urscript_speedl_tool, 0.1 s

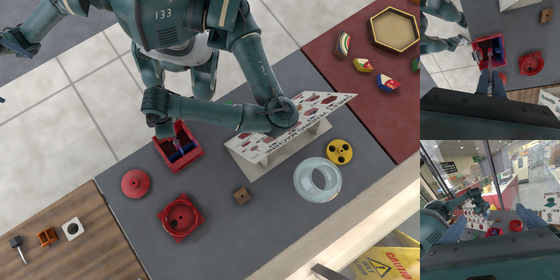R -462 608 305, 89 7 -44, -45 8 -89, 110. L -128 837 245, 0 100 0, 16 0 -99, 9. Base. Camera 1145, 0 97 24, 100 0 0

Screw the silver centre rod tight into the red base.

speedl(in_tool([0.000, 0.000, 0.000, 0.00, 0.00, 0.00]), a=5) # right
rq_move(0) # right
speedl(in_tool([-0.005, 0.003, 0.000, -0.03, -0.01, 0.02]), a=5) # left
rq_move(199) # left
set_base([0.000, 0.000, 0.00])
